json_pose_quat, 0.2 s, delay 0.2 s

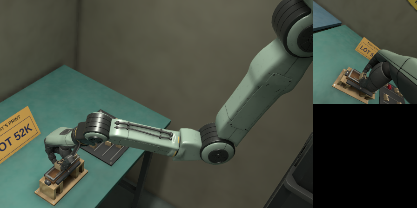R 540 285 121, 0 0 -100, 100 6 0, 8, tips 19 37 148, 21 75 150, 8 54 76, -13 51 67. Camera -24 809 1038, 36 -69 -63, -80 -58 18
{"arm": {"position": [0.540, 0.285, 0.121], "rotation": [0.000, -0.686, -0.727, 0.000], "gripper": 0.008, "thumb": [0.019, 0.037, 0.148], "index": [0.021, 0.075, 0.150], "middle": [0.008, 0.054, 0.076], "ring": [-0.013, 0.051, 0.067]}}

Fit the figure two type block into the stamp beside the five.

{"arm": {"position": [0.540, 0.281, 0.110], "gripper": 0.000, "thumb": [0.021, 0.055, 0.142], "index": [0.024, 0.056, 0.145]}}
